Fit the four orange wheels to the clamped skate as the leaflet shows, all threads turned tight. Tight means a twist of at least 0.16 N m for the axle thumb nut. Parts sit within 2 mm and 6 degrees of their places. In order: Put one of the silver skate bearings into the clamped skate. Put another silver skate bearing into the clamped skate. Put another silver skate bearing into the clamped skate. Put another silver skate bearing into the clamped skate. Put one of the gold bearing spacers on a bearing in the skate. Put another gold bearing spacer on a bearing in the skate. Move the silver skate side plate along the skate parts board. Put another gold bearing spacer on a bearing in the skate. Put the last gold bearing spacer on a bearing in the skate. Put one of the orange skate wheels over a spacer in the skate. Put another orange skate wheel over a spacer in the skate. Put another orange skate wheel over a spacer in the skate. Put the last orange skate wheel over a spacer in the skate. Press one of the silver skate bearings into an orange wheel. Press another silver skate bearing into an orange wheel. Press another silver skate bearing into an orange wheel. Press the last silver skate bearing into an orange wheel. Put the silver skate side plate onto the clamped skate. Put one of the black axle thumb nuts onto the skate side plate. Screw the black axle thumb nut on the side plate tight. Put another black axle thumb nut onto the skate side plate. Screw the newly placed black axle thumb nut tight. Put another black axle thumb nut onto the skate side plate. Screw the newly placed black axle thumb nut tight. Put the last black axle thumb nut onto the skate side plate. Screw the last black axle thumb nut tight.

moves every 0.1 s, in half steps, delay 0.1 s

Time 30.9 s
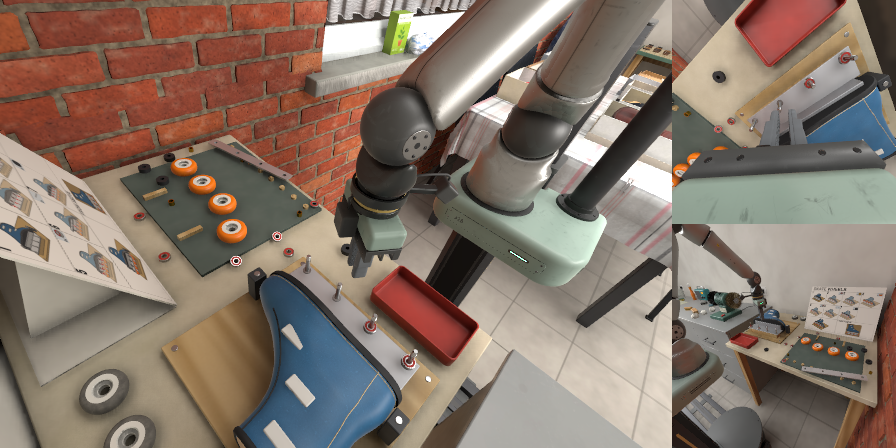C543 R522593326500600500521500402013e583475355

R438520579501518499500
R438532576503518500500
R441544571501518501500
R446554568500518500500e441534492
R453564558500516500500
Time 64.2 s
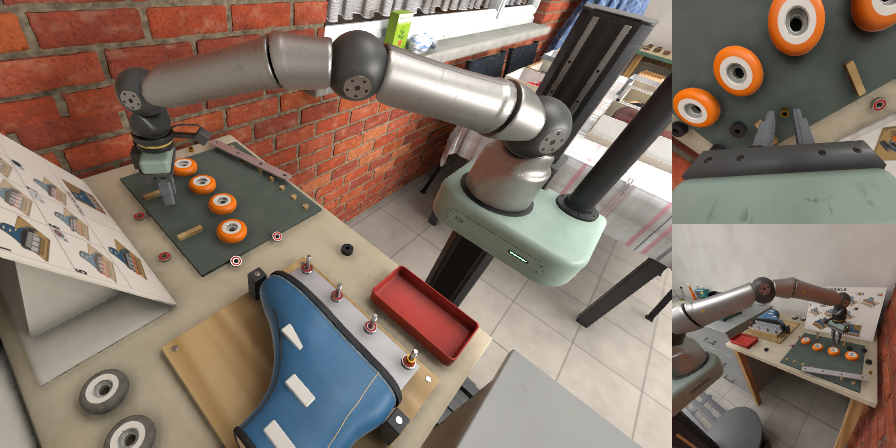C543 R429623385500600500525500403025e516540381

R500508500
hold
hold
R500500500500500500475
R500500500
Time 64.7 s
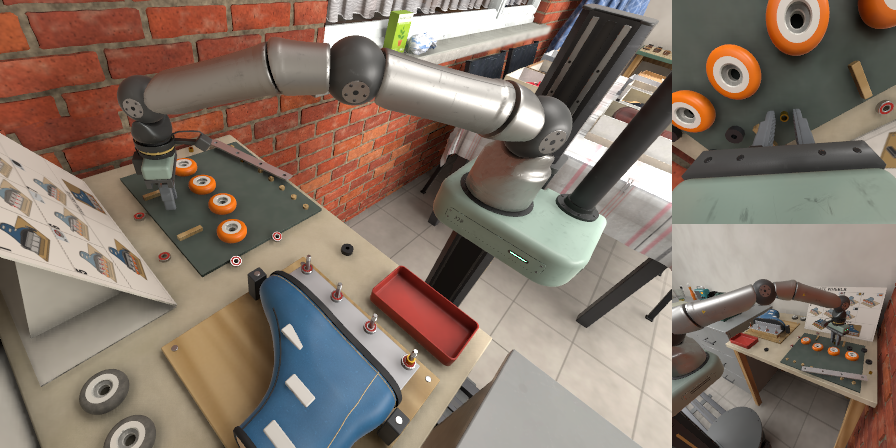C543 R429625385500600500525500403025e516542381

hold
hold
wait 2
R500482500
R503462497
R518438487500504500500e517442477
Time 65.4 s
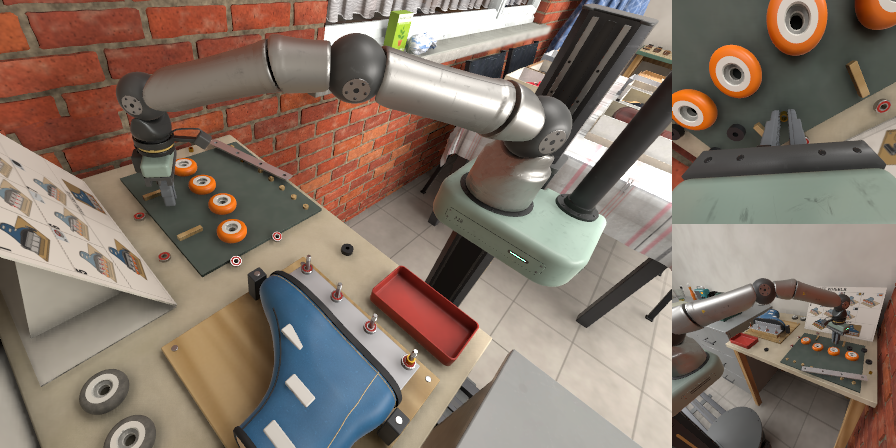C543 R429623385500600500525500403011e516541381

R537428475500508500500
R557430460500510500500
R571442452501510499500
R579454443500510497500
R582464441499512499500
